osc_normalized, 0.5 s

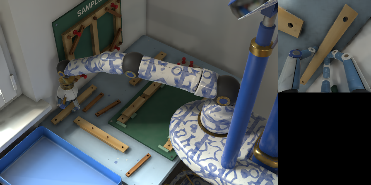R 693 195 5, 10 1 -99, 99 0 10, 18, tips 0 -27 146, 5 11 142, -5 11 141. Base. Camera -272 965 1352, 41 -55 -72, -81 -59 0

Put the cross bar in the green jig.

[-0.061, -0.007, 0.136, 0.000, 0.000, 0.000, 0.95, 0.000, -0.008, 0.009, -0.017, 0.002, -0.009, 0.019, 0.004, -0.008, 0.000, 0.000, 0.000]
